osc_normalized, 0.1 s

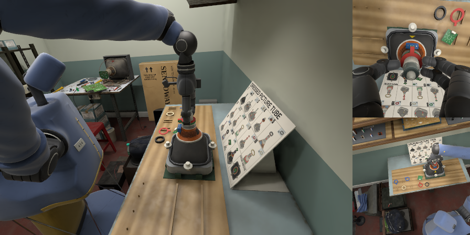R 667 -235 210, -1 0 -100, 31 95 0, 47, tips 0 -36 162, 15 33 161, -15 33 161. Base. Camera 546 -787 522, 12 87 -48, 98 -18 -8

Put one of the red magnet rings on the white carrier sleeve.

[0.000, 0.000, 0.000, 0.000, 0.000, 0.000, 0.33, 0.000, 0.000, -0.011, 0.000, 0.005, 0.009, 0.000, 0.005, 0.009, 0.000, 0.000, 0.000]
